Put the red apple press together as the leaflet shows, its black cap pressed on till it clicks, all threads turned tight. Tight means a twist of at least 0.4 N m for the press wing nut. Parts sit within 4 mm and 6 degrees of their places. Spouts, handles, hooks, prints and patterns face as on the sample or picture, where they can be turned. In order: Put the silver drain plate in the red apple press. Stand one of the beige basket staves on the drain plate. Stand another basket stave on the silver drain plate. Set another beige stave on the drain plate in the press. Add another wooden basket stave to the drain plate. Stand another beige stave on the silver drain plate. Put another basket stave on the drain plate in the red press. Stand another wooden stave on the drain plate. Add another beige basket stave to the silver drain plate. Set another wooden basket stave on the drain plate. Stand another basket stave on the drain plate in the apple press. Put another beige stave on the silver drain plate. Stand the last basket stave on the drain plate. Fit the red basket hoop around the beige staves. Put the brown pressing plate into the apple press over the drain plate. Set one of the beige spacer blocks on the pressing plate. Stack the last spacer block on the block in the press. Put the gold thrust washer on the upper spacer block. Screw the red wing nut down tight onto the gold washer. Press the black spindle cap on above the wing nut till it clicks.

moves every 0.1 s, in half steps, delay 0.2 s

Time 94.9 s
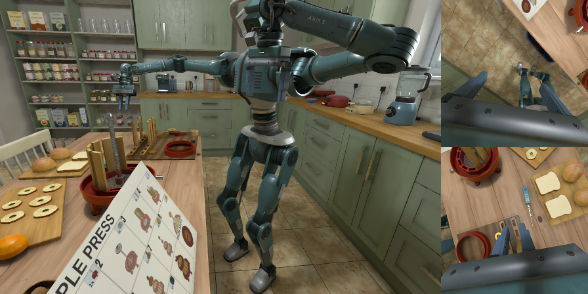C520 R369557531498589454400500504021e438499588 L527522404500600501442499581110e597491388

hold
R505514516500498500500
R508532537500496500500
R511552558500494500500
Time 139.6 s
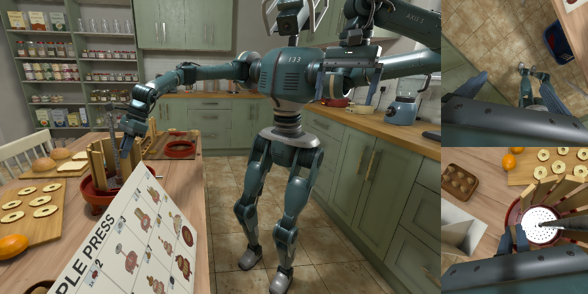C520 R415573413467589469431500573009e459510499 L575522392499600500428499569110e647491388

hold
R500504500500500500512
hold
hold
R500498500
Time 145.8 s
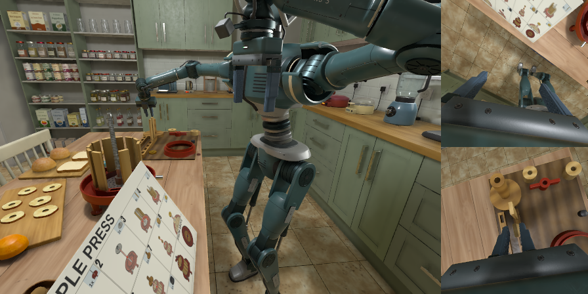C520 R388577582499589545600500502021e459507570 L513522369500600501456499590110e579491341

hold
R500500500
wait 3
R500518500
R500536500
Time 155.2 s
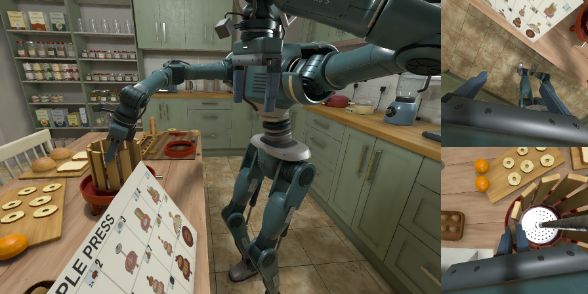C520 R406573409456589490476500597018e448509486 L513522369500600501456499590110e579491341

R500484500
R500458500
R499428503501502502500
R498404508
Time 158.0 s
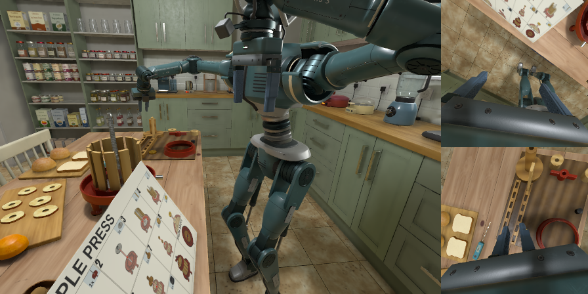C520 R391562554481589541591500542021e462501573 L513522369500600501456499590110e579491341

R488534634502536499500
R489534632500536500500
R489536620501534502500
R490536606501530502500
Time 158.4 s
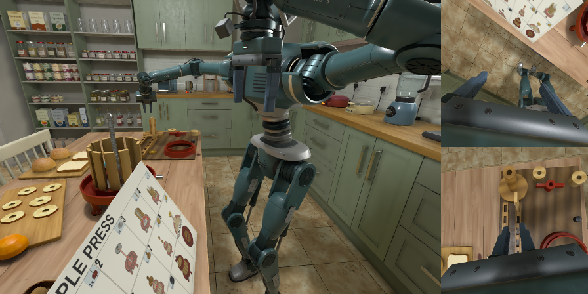C520 R389570582494589544599500515021e464504575 L513522369500600501456499590110e579491341

R491534572500520500500
R495528535500510500500
R497520511
hold
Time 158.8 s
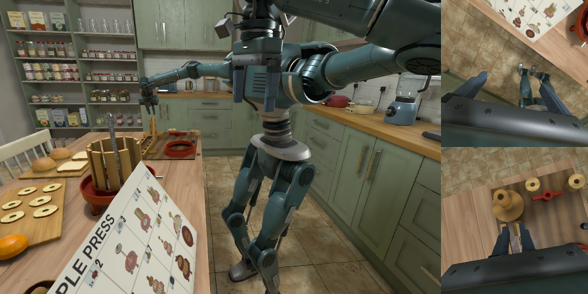C520 R387576595499589545600500502021e461508571 L513522369500600501456499590110e579491341

hold
hold
hold
hold
hold
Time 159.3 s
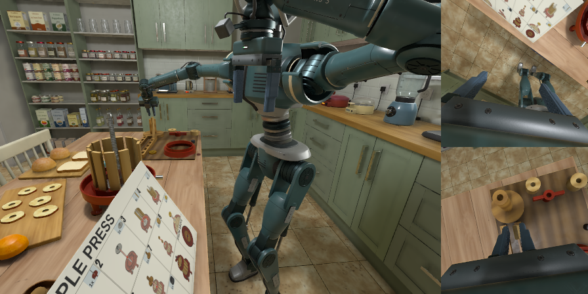C520 R387577596499589545600500503021e460508571 L513522369500600501456499590110e579491341

R502518499
R502536499
R502542499
R500538500
R500524500
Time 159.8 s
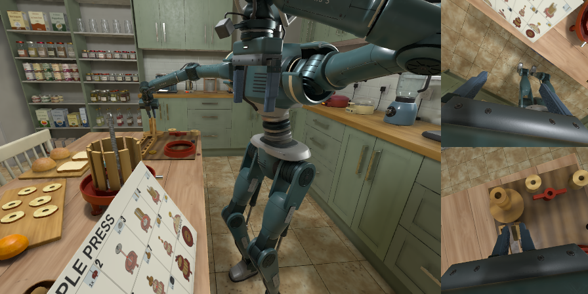C520 R388583596499589545600500502021e459510570 L513522369500600501456499590110e579491341

R500512500
R499504498
hold
R500500500500500500478
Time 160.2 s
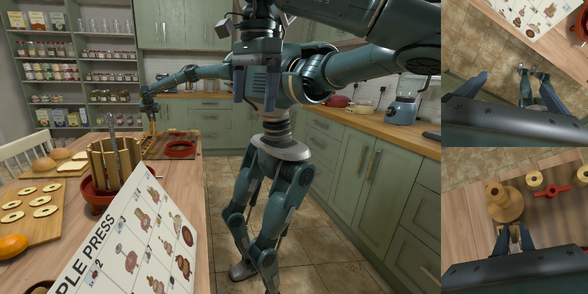C520 R387587596499589545600500503021e459512568 L513522369500600501456499590110e579491341

hold
hold
hold
hold
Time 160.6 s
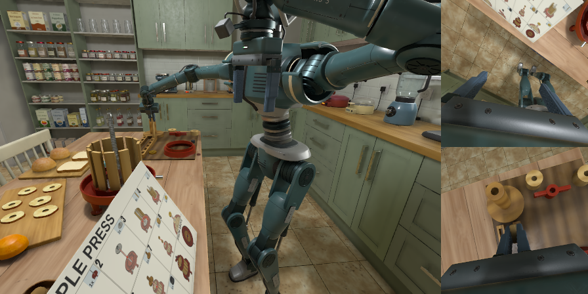C520 R387587595499589545600500503009e459512568 L513522369500600501456499590110e579491341

hold
R500478500
R502452499
R502432492500504500500
R504428479500510500500e506470510
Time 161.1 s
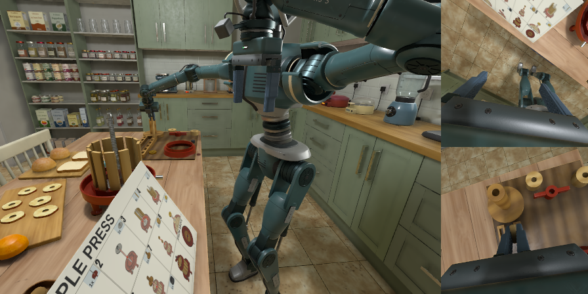C520 R388582595499589545600500503009e460510570 L513522369500600501456499590110e579491341

R511446440500528500500e494476494
R522470406500544500500e480486474
R525484388500554500500e471494466
R526488385500556500500e466494457
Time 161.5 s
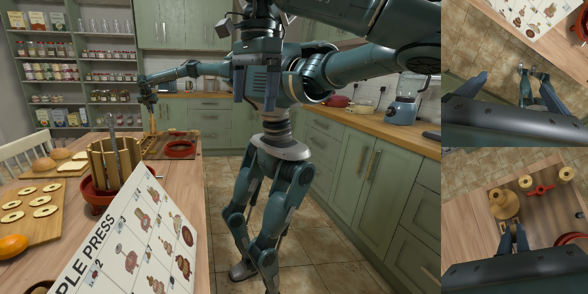C520 R390571584507589544599500484009e459505569 L513522369500600501456499590110e579491341

R526490385500556500500
R524490391500552500500
R523492401500548500500
R519494417500540500500
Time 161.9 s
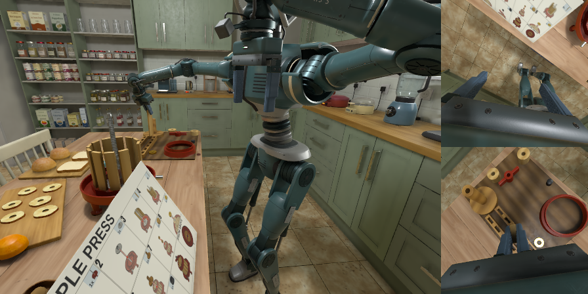C520 R396568559524589538584500446009e453504561 L513522369500600501456499590110e579491341

R512496445500528500500
R506498466497516499500
R503498485
R500498496500502500500
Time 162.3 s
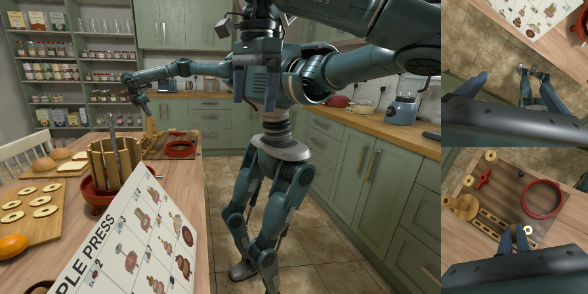C520 R398567546532589532571500429009e450504555 L513522369500600501456499590110e579491341

R501500502
hold
hold
B499500499
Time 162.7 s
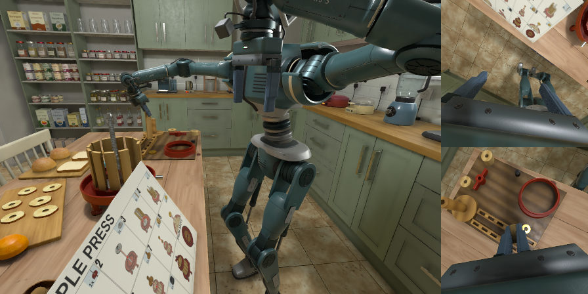C520 R399567546533589532570500429009e450504555 L513522369500600501456499590110e579491341

B492502489
B479505472
B468509456
B463510450
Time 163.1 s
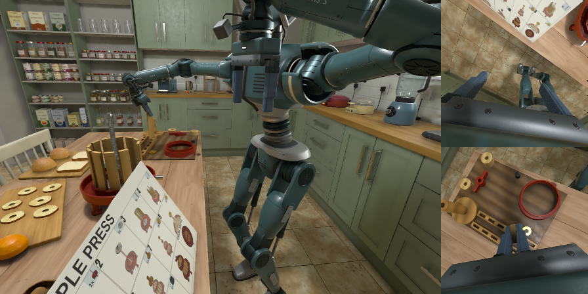C520 R408567555535589530566500425009e457504560 L512523372500600501461499592110e578491341

B466509454
B476506467
hold
hold
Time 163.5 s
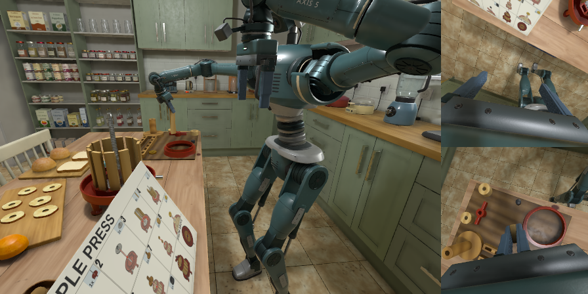C520 R432567574537589526557500418009e483504575 L515522380500600500472499596110e575491341

hold
hold
hold
hold
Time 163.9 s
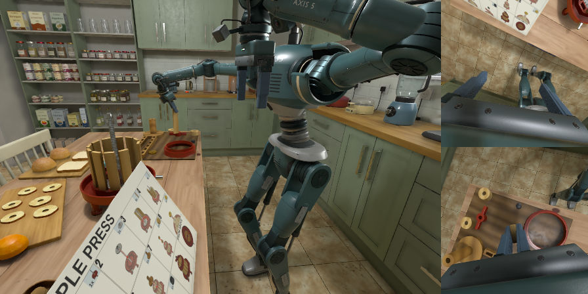C520 R431567573538589526557500418009e483504575 L514522380500600501472499596110e574491341

hold
hold
hold
R501492474500512500500
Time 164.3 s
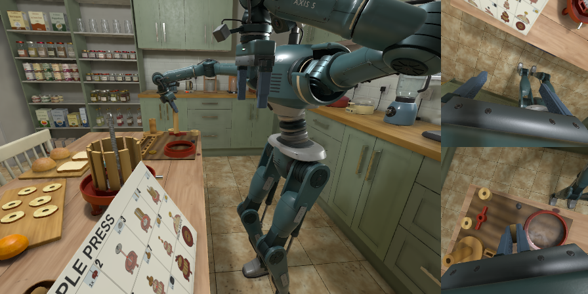C520 R431567574538589526557500418009e483504575 L514522380500600501472499596110e574491341

R502482443500526500500
R501472411500540500500
R502466388500550500500
R502462376500556500500
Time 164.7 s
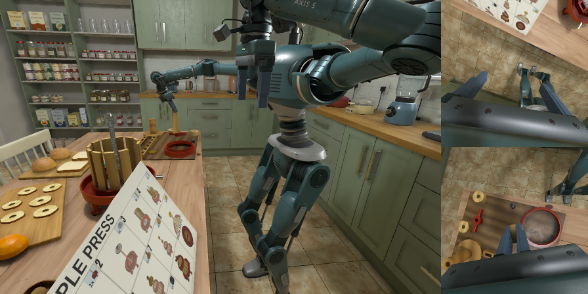C520 R432563563541589519542500409009e481504571 L514522380500600501472499596110e575491341

R500462370498560501500
R500462370498560501500
R499460368500560500500
R499460368500560500500e485482467
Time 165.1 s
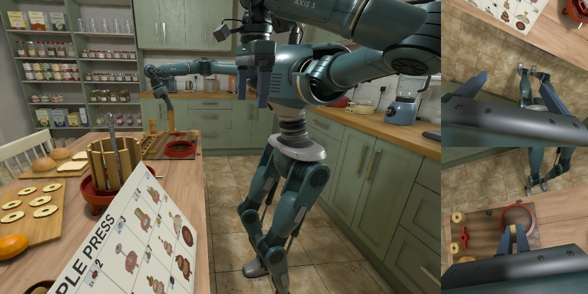C520 R432555535546589500501500400009e477502564 L514522380500600501472499596110e575491341

R498460367498562501500
R498460369498562501500
R496460370500560500500
R494462371500560500500
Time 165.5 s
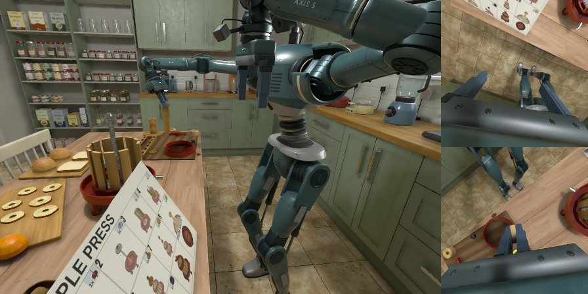C520 R432545503540589478453500412009e473499557 L514522380500600501472499596110e575491341

R494462371498560501500
R494460371498560501500
R494460374498560501500
R494460371498562501500
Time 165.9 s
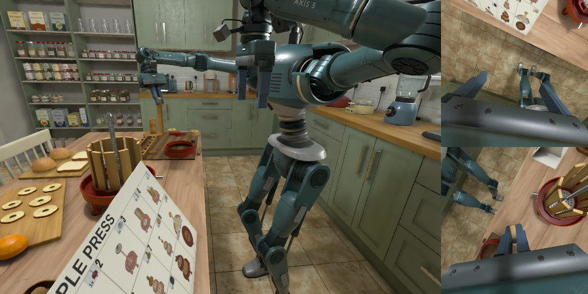C520 R431538479529589465423500436009e471495548 L514522380500600501472499596110e575491341

R493458372498562501500e494464439
R492460375500560500500e500458428
R490462376500560500500
R490472376498560501500
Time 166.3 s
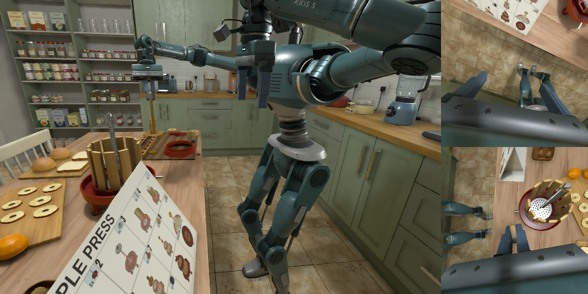C520 R430529451511589456403501476009e470488534 L514522380500600501472499596110e574491341

R490486381498558501500
R489522398498552501500
R487562418498542501500
R481602456500524500500
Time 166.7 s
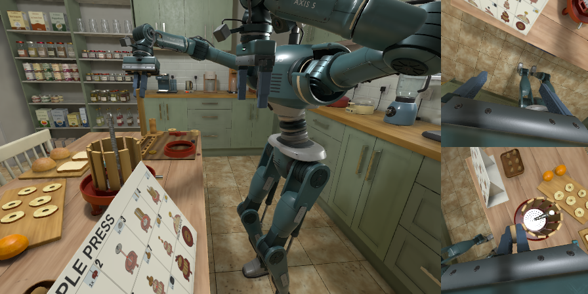C520 R428529424491589455402501521009e472483515 L514522380500600501472499596110e574491341

R479624492
R480624509
R484606509
R491574505
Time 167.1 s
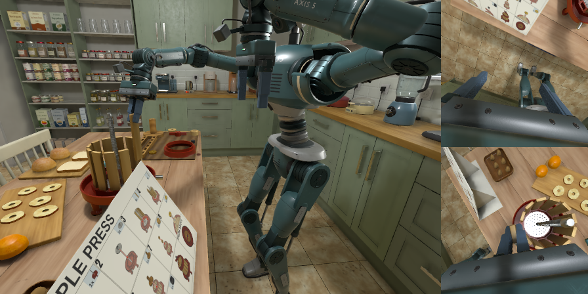C520 R424551421488589456404501528009e470494508 L514522380500600501472499596110e574491341

R497540502
R497516502
R498506501
hold
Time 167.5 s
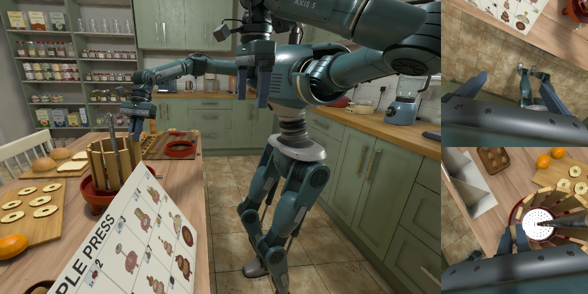C520 R423562421488589456404500528009e470501508 L514522380500600501472499596110e575491341

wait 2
R498502501
R498506501
R498510501
R497510499
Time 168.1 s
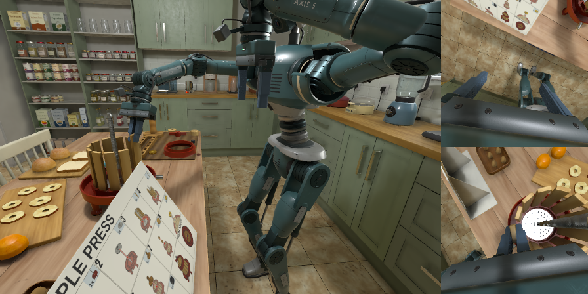C520 R422562421488589456404500528009e470501507 L514522380500600501472499596110e575491341

R497510499
R497510499
R498510501
R498510501
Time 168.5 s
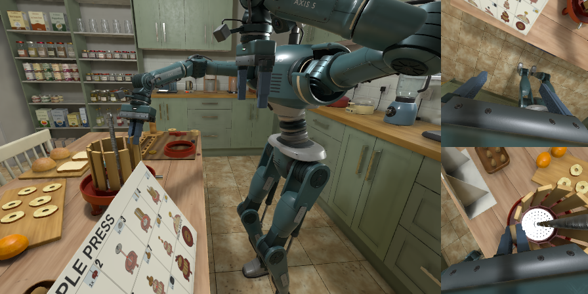C520 R422564421488589456404500528009e470503507 L514522380500600501472499596110e575491341

R500512500
R500512500
R500510500498500501500
R500510500
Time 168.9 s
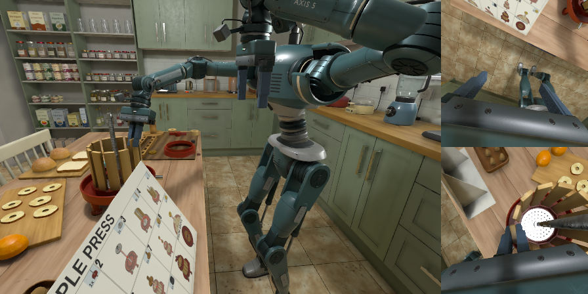C520 R422567421488589456404500528009e470504507 L514522380500600501472499596110e575491341

R500510500
R500510500
R500510500
R500512500
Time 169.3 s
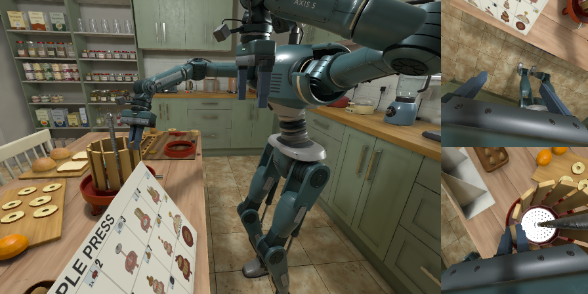C520 R421569421487589456404500528009e470505507 L514522380500600501472499596110e575491341

R500512500
R500510500
R500508500
R500510500
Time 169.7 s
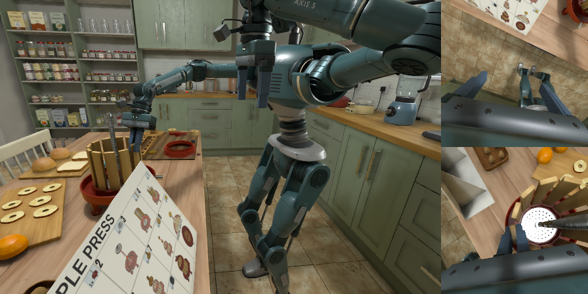C520 R422572421487589456404500528009e470507506 L514522380500600501472499596110e575491341

R500508500
hold
hold
hold
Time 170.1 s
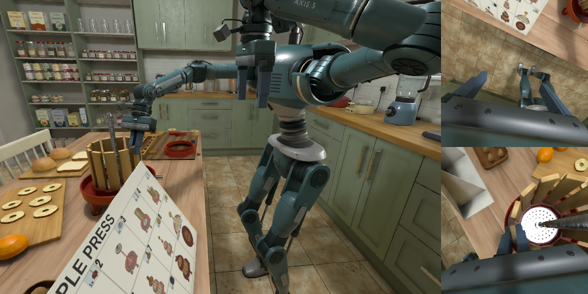C520 R421573421487589456404500528009e470507506 L514522380500600501472499596110e575491341

R500502500501500497512
hold
R502502499500500500500
hold
R500494500
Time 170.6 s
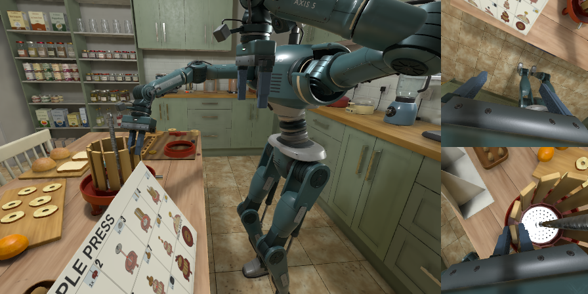C520 R422573421488589456404501528021e470508506 L514522380500600501472499596110e575491341

R500474500
R499452503
R504432514500492500500
R508430530500484500495
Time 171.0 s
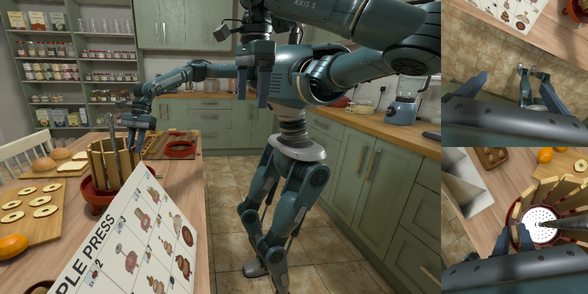C520 R422568421487589456404500528021e470505507 L514522380500600501472499596110e575491341

R513458557502468499500
R519494579502452499500
R524518593502446499500
R526526596503444501500
